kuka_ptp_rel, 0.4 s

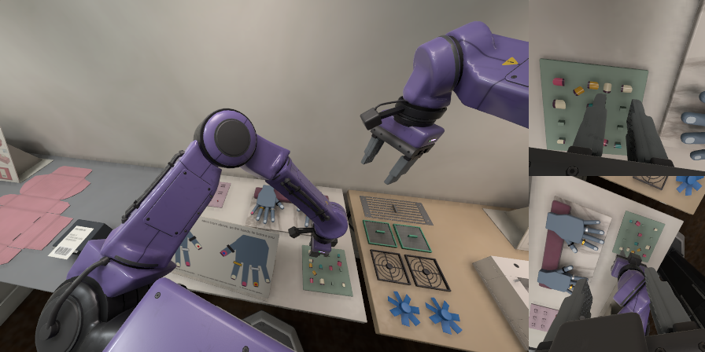R joints 138 23 63 83 96 113 -122, 497 -96 423, 0 0 -100, -71 -71 1, 60. L joints 119 -6 44 99 -44 -51 14, 408 -32 85, 1 1 -100, 98 22 1, 25. Torso joints 809. Base. Camera 123 32 705, 63 27 -73, 40 -92 0

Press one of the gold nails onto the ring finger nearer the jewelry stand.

R: PTP_REL {A1 0.09, A2 0.05, A3 0.07, A4 0.21, A5 0.01, A6 -0.03, A7 0.18}
L: PTP_REL {A1 -2.56, A2 -4.25, A3 -1.91, A4 -0.78, A5 -2.46, A6 4.00, A7 5.18}
